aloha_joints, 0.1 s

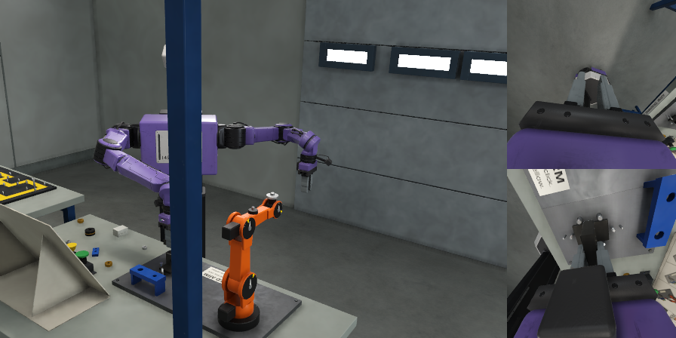R joints 94 8 72 66 -53 -90 33, 567 -5 125, 0 0 -100, 77 -64 0, 22. L joints 97 128 90 123 -50 -119 -89, 247 550 215, 0 -1 -100, 82 -57 1, 26. Torso joints 746. Base. Camera 2165 109 925, -95 10 -31, 10 99 3
[1.691, 2.231, 1.573, 2.146, -0.865, -2.085, -1.558, 0.27, 1.634, 0.143, 1.261, 1.154, -0.921, -1.575, 0.571, 0.23, 0.746, 0.000, 0.000, 0.000]

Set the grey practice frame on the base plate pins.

[1.692, 2.233, 1.573, 2.147, -0.866, -2.085, -1.559, 0.27, 1.628, 0.139, 1.256, 1.149, -0.926, -1.566, 0.566, 0.00, 0.746, 0.000, 0.000, 0.000]
